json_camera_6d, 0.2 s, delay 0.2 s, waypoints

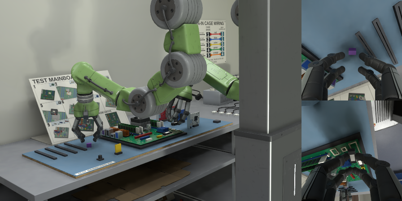R 96 79 1472, -32 95 -1, 43 13 -90, 10, tips 18 -11 147, 18 15 146, -18 7 146, -18 -4 146. L -239 139 1386, 2 93 36, -99 7 -11, 30, tips 18 23 146, 18 -23 146, -18 -23 147, -18 23 147. Base. Camera 1258, -4 -99 -16
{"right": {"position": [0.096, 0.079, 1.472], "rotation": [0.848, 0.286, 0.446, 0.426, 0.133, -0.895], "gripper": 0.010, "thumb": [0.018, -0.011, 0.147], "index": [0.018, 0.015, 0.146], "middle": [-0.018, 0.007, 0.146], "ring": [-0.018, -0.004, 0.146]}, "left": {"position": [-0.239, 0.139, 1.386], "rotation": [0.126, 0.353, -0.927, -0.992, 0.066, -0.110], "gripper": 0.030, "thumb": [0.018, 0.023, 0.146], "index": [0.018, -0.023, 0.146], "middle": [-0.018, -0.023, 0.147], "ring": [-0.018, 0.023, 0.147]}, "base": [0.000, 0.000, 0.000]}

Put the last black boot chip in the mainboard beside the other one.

{"right": {"position": [0.099, 0.098, 1.463], "rotation": [0.750, 0.263, 0.607, 0.603, 0.108, -0.791], "gripper": 0.000, "thumb": [0.018, -0.003, 0.143], "index": [0.018, 0.004, 0.142], "middle": [-0.018, -0.003, 0.142], "ring": [-0.018, 0.005, 0.142]}, "left": {"position": [-0.239, 0.140, 1.385], "rotation": [0.126, 0.354, -0.927, -0.992, 0.066, -0.110], "gripper": 0.031, "thumb": [0.018, 0.023, 0.147], "index": [0.018, -0.023, 0.146], "middle": [-0.018, -0.023, 0.147], "ring": [-0.018, 0.023, 0.147]}, "base": [0.000, 0.000, 0.000]}
